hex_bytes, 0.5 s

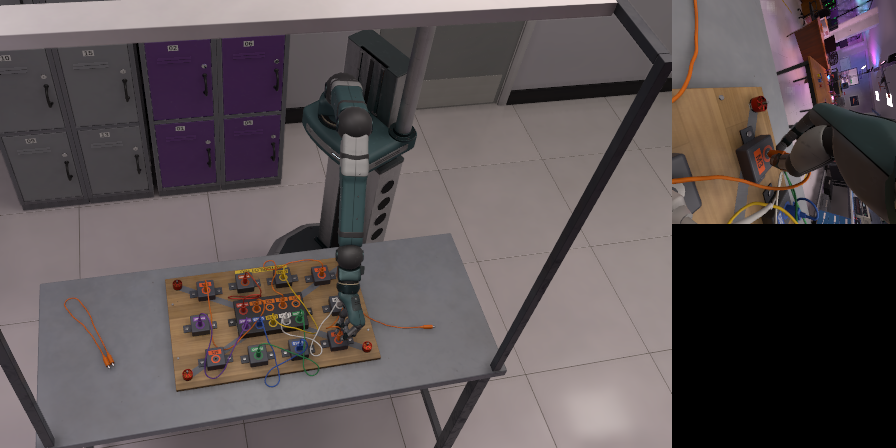R 190 1781 1063, -38 90 -23, 56 2 -83, 0, tips 15 36 124, 16 57 125, 7 45 63. Base. Camera 1846, 8 77 63, 100 -10 0

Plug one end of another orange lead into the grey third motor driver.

8107F4820800800800FFF8038127F480E7EE7FC800800800800800800
